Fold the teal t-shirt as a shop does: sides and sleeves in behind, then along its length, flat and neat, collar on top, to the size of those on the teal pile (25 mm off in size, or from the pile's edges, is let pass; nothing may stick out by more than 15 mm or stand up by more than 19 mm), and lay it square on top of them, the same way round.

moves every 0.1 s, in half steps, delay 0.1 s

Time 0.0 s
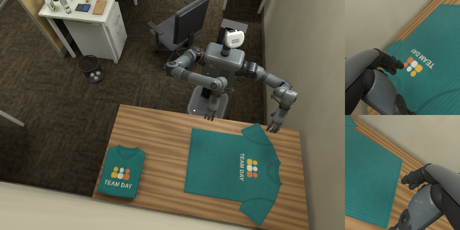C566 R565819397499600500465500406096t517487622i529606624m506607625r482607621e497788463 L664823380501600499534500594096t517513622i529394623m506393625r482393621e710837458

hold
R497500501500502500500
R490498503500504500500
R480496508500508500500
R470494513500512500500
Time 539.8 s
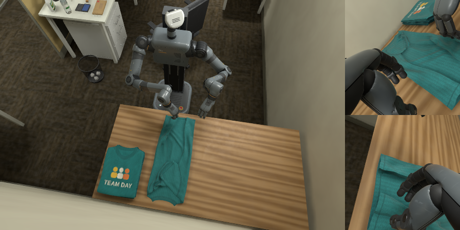C566 R496858414480597513581524446036t517521624i526573625m506573624r485574621e420836472 L552842408495599491552510585051t517487623i527420624m506419624r484419621e602846499

R521522495502482505500
R519522494502484505500
R517522495502486505500
R514520496502488505500
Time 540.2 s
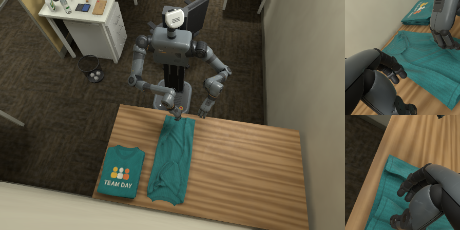C566 R501863412474596512587529459036t517521624i526573625m506573624r485574621e425834469 L552842408495599491552510585051t517487623i527420624m506419624r484419621e602846499

R512520496501488504500
R512522496501490504500
R510522497501492504500
R509522499501494503500
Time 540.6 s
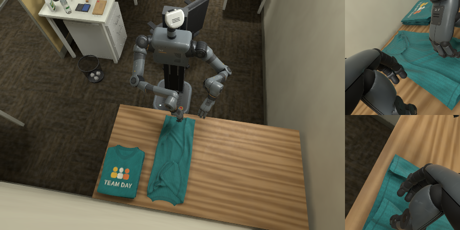C566 R503868411469594511589533467036t517521624i526573625m506573624r485574621e430832468 L552842408495599491552510585051t517487623i527420624m506419624r484419621e602846499

R507522498500494500500
R503520497500496500500
R501522498
R500522500
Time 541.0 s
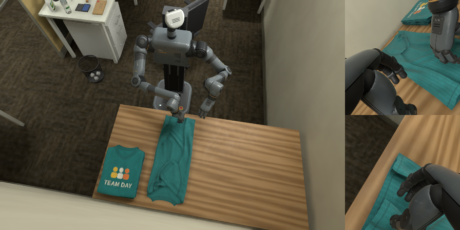C566 R505872411468594510589534471036t517521624i526573625m506573624r485574621e432833467 L552842408495599491552510585051t517487623i527420624m506419624r484419621e602846499

R500522500
R500522500
R500524500
R500522500
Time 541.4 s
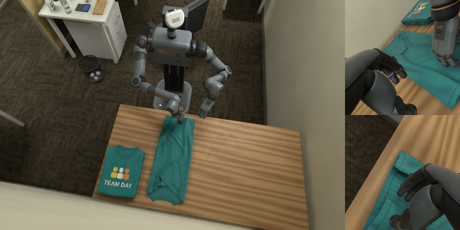C566 R505877411467594511589534471036t517521624i526573625m506573624r485574621e432834468 L552842408495599491552510585051t517487623i527420624m506419624r484419621e602846499

R498522499
R498518499
R500514500
R500510500
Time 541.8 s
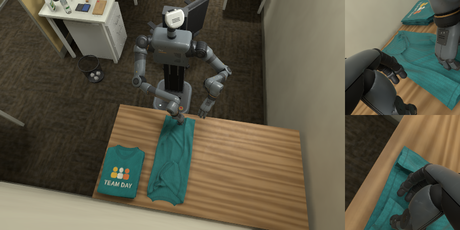C566 R505882410467594511589534471036t517521624i526573625m506573624r485574621e432836469 L552842408495599491552510585051t517487623i527420624m506419624r484419621e602846499

hold
R497502501
hold
R500500500
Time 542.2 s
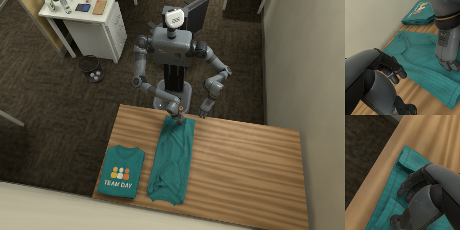C566 R505883411468594510589534471036t517521624i526573625m506573624r485574621e432836470 L552842408495599491552510585051t517487623i527420624m506419624r484419621e602846499

hold
hold
R500502500
R500504500
R499506502
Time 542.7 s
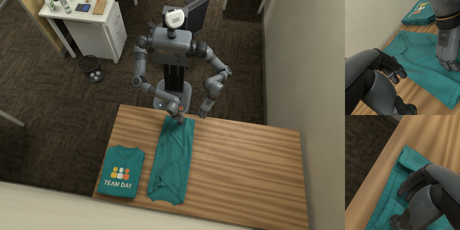C566 R505884410468594510589534471036t517521624i526573625m506573624r485574621e432836470 L552842408495599491552510585051t517487623i527420624m506419624r484419621e602846499

R499508502
R498510499
R500510500
R500508500
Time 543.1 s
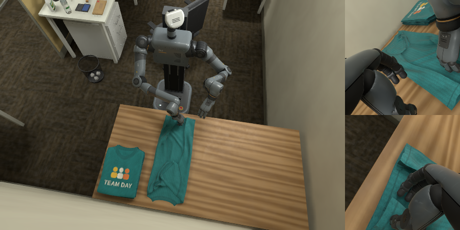C566 R505885411468594510589534471036t517521624i526573625m506573624r485574621e432837470 L552842408495599491552510585051t517487623i527420624m506419624r484419621e602846499

hold
R500500500
Ri500501500
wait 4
Ri500501500
hold
hold
R497500501t500505500i500496500m500495500r501494500
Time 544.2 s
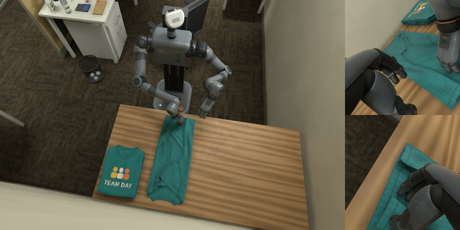C566 R505886411468594510589534471036t517521624i526573624m506573624r485574621e433837470 L552842408495599491552510585051t517487623i527420624m506419624r484419621e602846499

R497498501499500497500
R497498501t500505500i500496500m500495500r501494500
R497498501499500497500t500504500i500496500m500495500r501494500
R497498501499500497500t500504500i500496500m500495500r501494500
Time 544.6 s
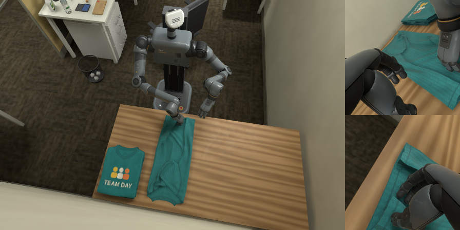C566 R504886411469594510590533471026t517526624i525569624m506568624r486567621e432838470 L552842408495599491552510585051t517487623i527420624m506419624r484419621e602846499

R497500501499500496500t500504500i500496500m500495500r501494500
R497500501t500504500i500496500m500495500r501494499
R496500501499500497500t500505500i500496500m500495500r501494499
R496500501499500497500t500505500i500496500m500495500r501494500
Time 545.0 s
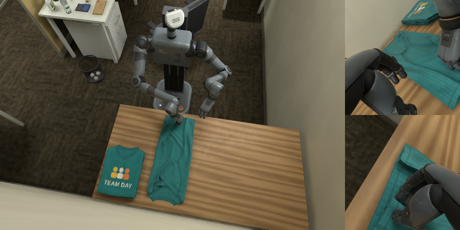C566 R504886411471595509591530471016t517530624i525563624m506561624r486560621e430838471 L552842408495599491552510585051t517487623i527420624m506419624r484419621e602846499

R497502501499500496500t500505500i500496500m500495500
R497502501499500496500t500505500i500496500m500495500r500495500
R497502501499500497500t500505500i500495500m500495500r501494500
R497502503499500497500t500505500i500495500m500495500
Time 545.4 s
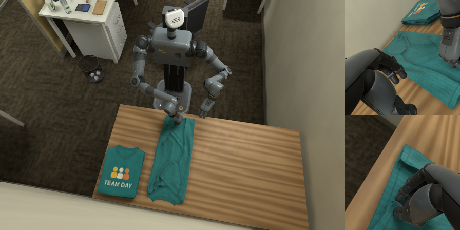C566 R503886411474596509591528471005t517536624i525559625m506555625r487553621e429839472 L552842408495599491552510585051t517487623i527420624m506419624r484419621e602846499

R497502503499500497500t500506500i500495500m500494500r500495500
R497502501499500496500t500507500i499494500m500494500
R497504501t500507499i499493499m500495499
R497504501499500497500t500504498i499492498
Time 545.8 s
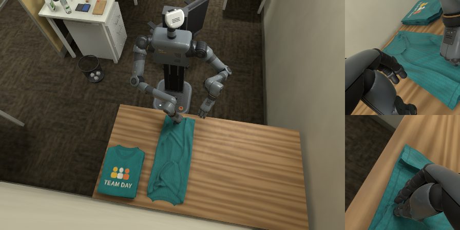C566 R503887411476597508592525470000t517538625i524555626m506552627r487548621e427841473 L552842408495599491552510585051t517487623i527420624m506419624r484419621e602846499

R498502499t501519494i499490496m500492496
R498500499t503532487i499484493m500489494
Rt505541480i498479489m500486492
hold
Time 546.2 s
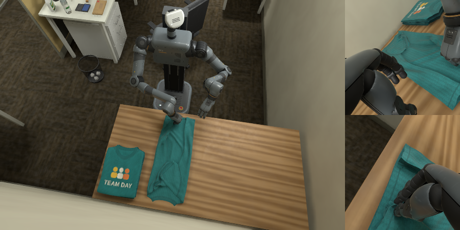C566 R502887411477597507592524470000t516538625i524553625m506552626r487547621e427841474 L552842408495599491552510585051t517487623i527420624m506419624r484419621e602846499

Ri498479490
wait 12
R499498502
R499492504499500497500
R496486505498500495500
R495480507498500493500
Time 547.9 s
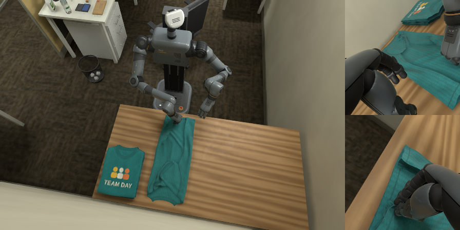C566 R502886412478597507593523470000t516538625i524552625m506552626r487547621e426841474 L552842408495599491552510585051t517487623i527420624m506419624r484419621e602846499

R492474510497500490500
R492470510498500489500
R492470510498500489500
R490470509497500490500
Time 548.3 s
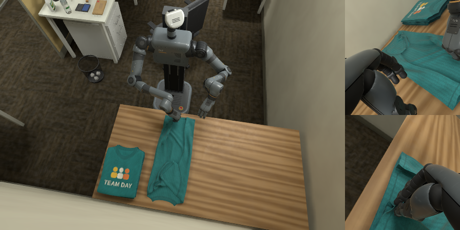C566 R501880414485599505594515470000t516538625i524552625m506552626r487547621e422843476 L552842408495599491552510585051t517487623i527420624m506419624r484419621e602846499

R490470509497500490500
R490470509497500490500
R490470509497500490500
R488470509497500490500
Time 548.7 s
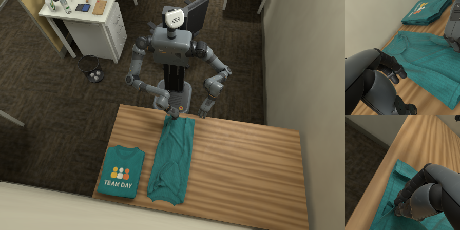C566 R499874416493600502595508470000t516538625i524552625m506552626r487547621e417844479 L552842408495599491552510585051t517487623i527420624m506419624r484419621e602846499

R489474507499500491500
R492478506498500493500
R494484504499500496500
R497490503499500497500
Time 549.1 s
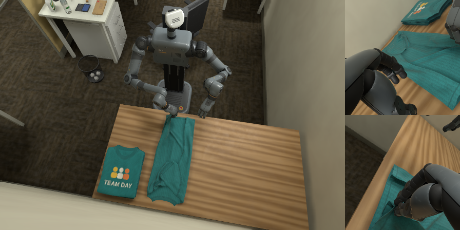C566 R497868417499600500595501469000t516538625i524552625m506552626r487547621e413844481 L552842408495599491552510585051t517487623i527420624m506419624r484419621e602846499

R497496501
hold
hold
hold
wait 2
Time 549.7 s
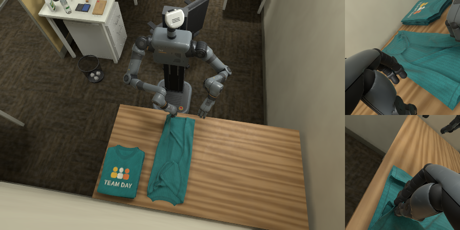C566 R497868417499600500595501469000t516538625i524552625m506552626r487547621e413844482 L552842408495599491552510585051t517487623i527420624m506419624r484419621e602846499

R497500501
R490500503501500498500
R482502504
R475504506499500497500
R470506506499500496500
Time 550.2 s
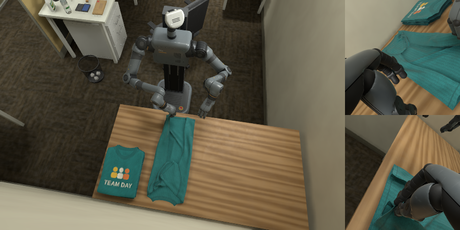C566 R494868418500600500595500469000t516538625i524552625m506552626r487547621e411845483 L552842408495599491552510585051t517487623i527420624m506419624r484419621e602846499

R466508507499500496500
R468510506498500495500
R475510506498500493500
R481510506498500493500
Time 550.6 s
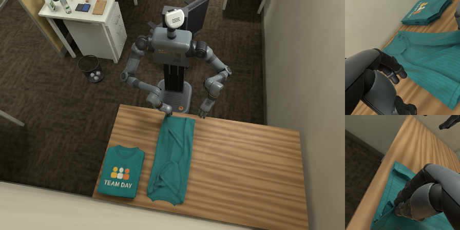C566 R488870419504600499595496469000t516538625i524552625m506552626r487547621e406847488 L552842408495599491552510585051t517487623i527420624m506419624r484419621e602846499

R486510504498500493500
R496508501499500491500
R504508499497500490500
R513510498497500490500
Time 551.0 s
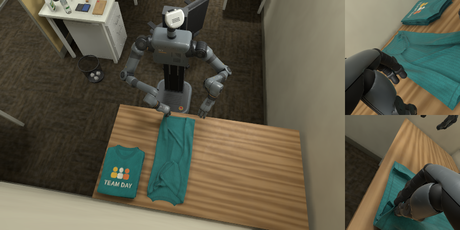C566 R486872420510599497595489469000t516538625i524552625m506552626r487547621e404849492 L552842408495599491552510585051t517487623i527420624m506419624r484419621e602846499

R520508498495500490500
R522508497496500488500
R522510497496500488500
R520512497496500488500
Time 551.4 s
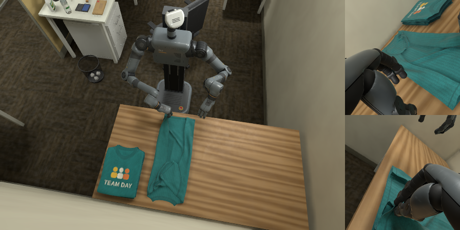C566 R490874419519598494593481470000t516538625i524552625m506552626r487547621e405851495 L552842408495599491552510585051t517487623i527420624m506419624r484419621e602846499

R518514496496500488500
R518514498496500488500
R516514497496500488500
R515518499498500489500
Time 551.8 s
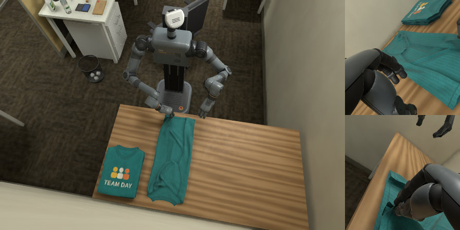C566 R495876418527596491591471471000t516539625i524552625m506552626r487547621e408854497 L552842408495599491552510585051t517487623i527420624m506419624r484419621e602846499

R513520498497500490500
R513516498497500490500
R511514500496500492500
R506510500498500495500
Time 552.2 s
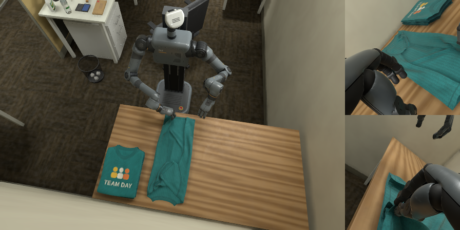C566 R498880418534593490589464472000t515539625i524552625m506552626r487547621e410857499 L552842408495599491552510585051t517487623i527420624m506419624r484419621e602846499

hold
R501502498
hold
R500500500
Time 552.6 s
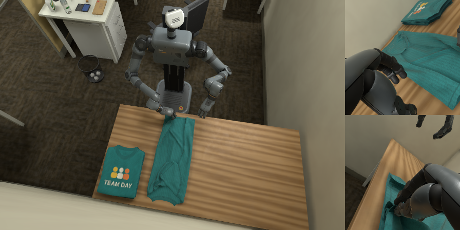C566 R499881417536593489588463472000t515539625i524552625m506552626r487547621e410857500 L552842408495599491552510585051t517487623i527420624m506419624r484419621e602846499

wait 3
R504500499
R508500501501500503500
R515498499502502507500
R520498498502502511500
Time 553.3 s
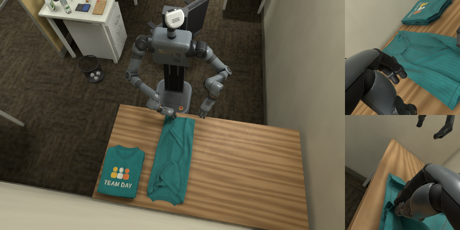C566 R499881417535593489589463472000t515539625i524552625m506552626r487547621e411857499 L552842408495599491552510585051t517487623i527420624m506419624r484419621e602846499

R522500499504500512500
R518498498504500512500
R511500500504500514500
R506500500504500514500
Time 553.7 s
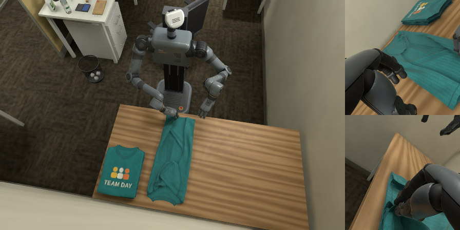C566 R503881417527596492591472470000t515539625i524552625m506552626r487547621e414856495 L552842408495599491552510585051t517487623i527420624m506419624r484419621e602846499

R502506501504500514500
R500512500504500512500
R498516499504500512500
R496516501504500512500
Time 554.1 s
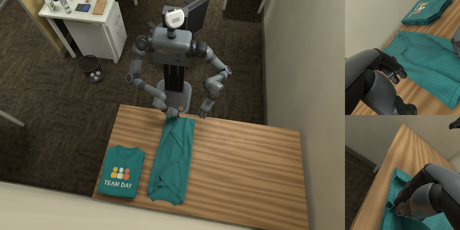C566 R504883417517598494594482470000t515539625i524552625m506552626r487547621e415854491 L552842408495599491552510585051t517487623i527420624m506419624r484419621e602846499

R495514502504500508500
R496510501502500505500
hold
hold
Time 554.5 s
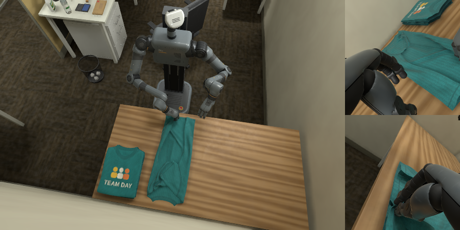C566 R503886417510599497594489469000t515539625i524552625m506552626r487547621e416853489 L552842408495599491552510585051t517487623i527420624m506419624r484419621e602846499

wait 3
R499502502t506535484i499483492m500489494r500503500
R499502502499500502500t503515493i500499498m500503498r499507500
Rt501489499i501514501m500512499r498522500
R498502499501500503500t501479500i502517501m500520499r498523500
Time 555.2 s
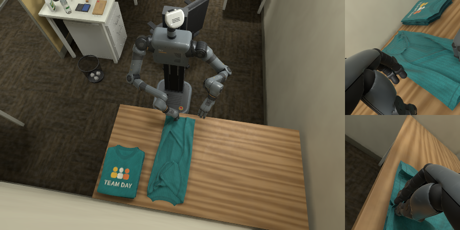C566 R502886417509600497595490469000t516540624i524555625m506555626r487552621e416853489 L552842408495599491552510585051t517487623i527420624m506419624r484419621e602846499

Rt501476500i502518499m500519499
R500500500501500503500t500486499i501511499m500511499r499508500
Rt500493499i500505499
R499500502t500499500
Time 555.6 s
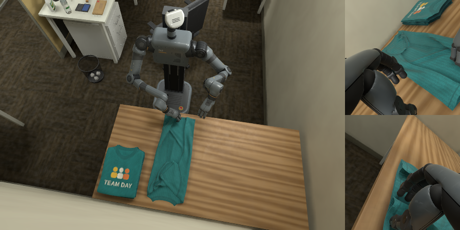C566 R502886417507600498595492469039t517518623i526574625m506574624r485573621e416853489 L552842408495599491552510585051t517487623i527420624m506419624r484419621e602846499

R499502502501500503500t500501500
Rt500502500
R500500500499500502500t500502500m500499500
R498502499499500502500
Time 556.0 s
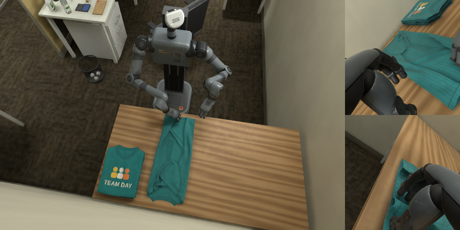C566 R502886418506600498595493469039t517519623i526574624m506574624r485574621e416852488 L552842408495599491552510585051t517487623i527420624m506419624r484419621e602846499

hold
hold
hold
R500496500t500495500i500504500m500505500r500505500 L497502497500504500500t500494500i500505500m500505500r500505500
R500492500 L493504491503508499500
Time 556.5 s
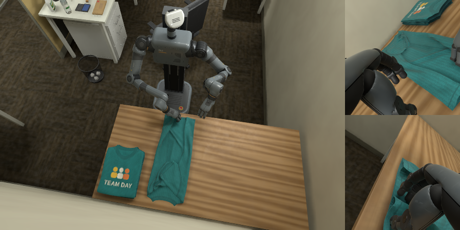C566 R502887417505600498595494469038t517520623i526574624m506574624r485574621e416852488 L552842408495599491553510584051t517487623i527420624m506420624r484419621e602846499

R497486501 L484506484505514498500i500505500m500505500r500505500
R497480501502500501500 L479508476506520496500t500500501i500501500m500500501r500504500
R497474501502502501500i500501500 L471514468507526492500t500492499i500504500m500502500
R496470501 L467516463507530492500t500499500i500502500
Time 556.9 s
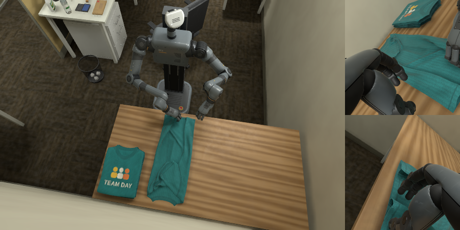C566 R501883418505600498595495469047t517515623i526578624m506578624r485579621e416852488 L549844404497600496563505578041t517482624i526425624m506424625r485426621e602844493

R494468500499504502500 L465518462507534492500t500494499i500503500m500503499
R494470500 L465518462508534490500t500502500i500500501m500501500
R494474500502504501500 L464518464508532490500i500499500
R494474500502506501500 L466520465505530491500i500499500
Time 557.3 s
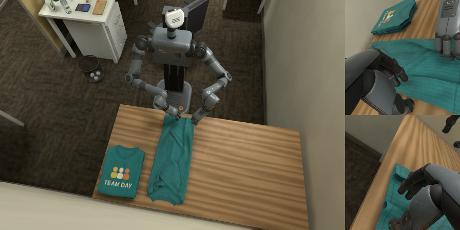C566 R500877418504600498594495466047t517515623i526578624m506578624r485579621e415850487 L542848396504600503580495560035t517478623i526427625m506427624r485427621e599839479

R491476501500506500500 L467520467505530491500
R489476500500506500500 L469520468503528491500
R487476500500506500500 L468520470503526491500
R487476500499508502500 L472520471503526491500
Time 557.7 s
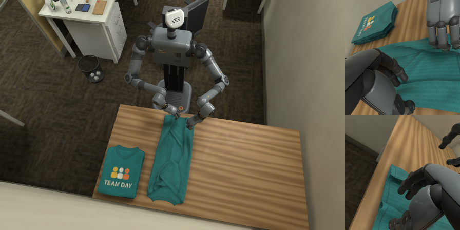C566 R498871418504600498592495462047t517515623i526578624m506578624r485579621e413849486 L535852388512599505590487541037t517480623i526427625m506426625r485427621e591835467

R487478502501508503500 L474522472503526492500
R485478501502508501500 L473522474501524492500
R485476499500510500500 L475522476501522492500
R484478498499510502500 L478522477500520494500
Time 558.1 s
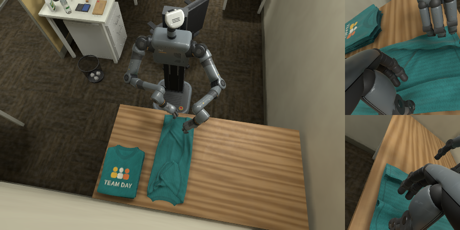C566 R495866418503600499590496456047t517515623i526578624m506578624r485579621e412848486 L530857382519598505595480523037t517480623i526427625m506426625r485427621e583831459

R481480500501510503500 L479522480500518494500
R481478500502512501500 L479522480500516494500
R481478500500512500500 L481522481500516494500
R479480499500512500500 L483522483499514496500
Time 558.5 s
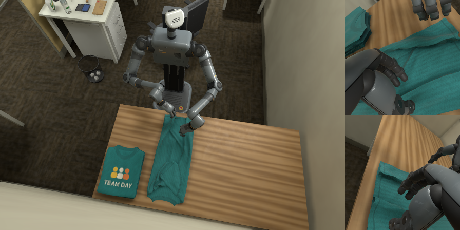C566 R491862417502600499586497448047t517515623i526578624m506578624r485579621e410848487 L525862377524597503597476510037t517480623i526427625m506426625r485427621e576829453

R477482498502514501500 L486522485499512496500
R477482498501514503500 L488524487499510496500
R477484498499514502500 L489524488499510496500
R475484498500516500500 L489524490499508497500
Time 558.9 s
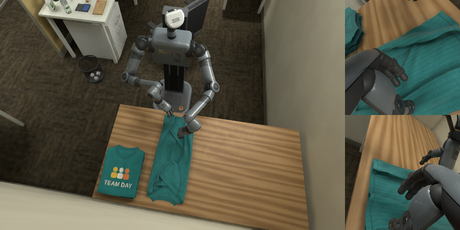C566 R486858417501600499580498440047t517515623i526578624m506578624r485579621e408847487 L523867374528596501596472501037t517480623i526427625m506426625r485427621e569827450

R473484497502516501500 L490522492499506497500
R473484497501516503500 L493524495
R473486499501516503500 L496524494498502499500
R473488499500518500500 L498524495
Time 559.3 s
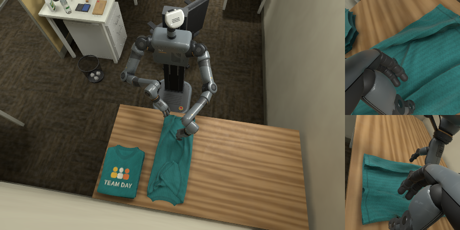C566 R480854416501600499572499431047t517515623i526578624m506578624r485579621e406847489 L521873372529596500596471497037t517480623i526427625m506426625r485427621e565827448

R469488498500518500500 L497524497
R467490497502518501500e497504509 L497526497
R469492498502520501500 L497526497
R472492496501520503500 L498526499
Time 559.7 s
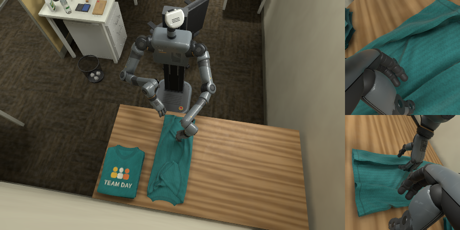C566 R474852416501600500562499421047t517515623i526578624m506578624r485579621e404847491 L520878371529596499596471497037t517480623i526427625m506426625r485427621e563828448

R473494497501516503500 L500522500
R477496498500512500500 L500516500
R485498499500510500500 L500510500
R492498499 L500508500
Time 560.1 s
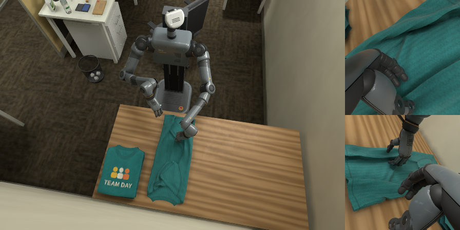C566 R468851415500600500552500415047t517515623i526578624m506578624r485579621e402847492 L520883371529596499596471497037t517480623i526427625m506426625r485427621e562830449

hold
hold
hold
L500498506
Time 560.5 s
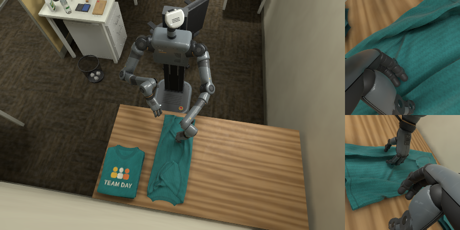C566 R468851415500600501551500414047t517515623i526578624m506578624r485579621e402847493 L520883371529596499596471497037t517480623i526427625m506426625r485427621e562830449

L502498511
L504498518
L504498525
L503500527
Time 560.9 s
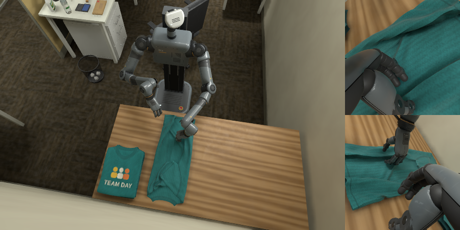C566 R468851415500600501551500414047t517515623i526578624m506578624r485579621e402847493 L520883374529596499596471497037t517480623i526427625m506426625r485427621e564831450

L504500525
L504500525
L505502523
L505504515
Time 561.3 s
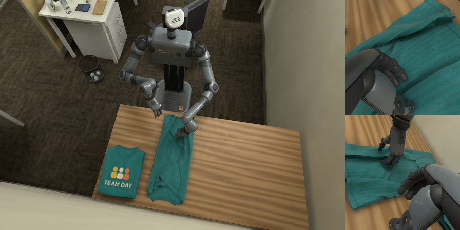C566 R468851415500600501551500414047t517515623i526578624m506578624r485579621e402847493 L521883379530596499595470497037t517480623i526427625m506426625r485427621e569834454

L504508508
hold
L499502502
hold
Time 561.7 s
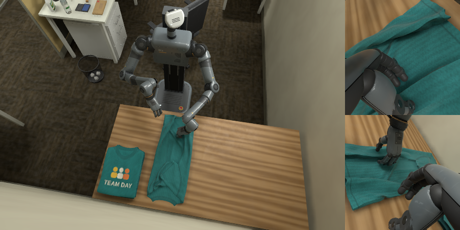C566 R468851415500600501551500414047t517515623i526578624m506578624r485579621e402847493 L522884381529596499595470497037t517480623i526427625m506426625r485427621e571836455

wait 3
L500502500
L500506500
L500508500
L500510500502500501500
